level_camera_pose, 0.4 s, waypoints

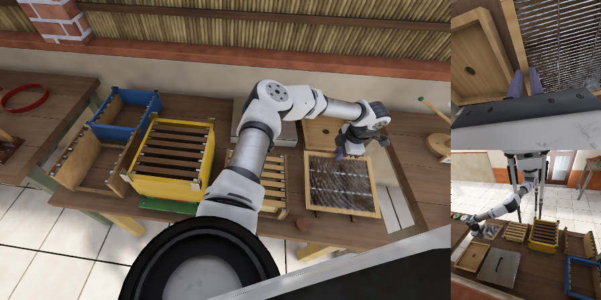R 431 638 432, 1 100 7, -13 7 -99, 16. Base. Head -15 54. Camera 709, 0 81 58, 100 0 0
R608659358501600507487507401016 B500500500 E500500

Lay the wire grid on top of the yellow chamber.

R606639346506588548489548413000
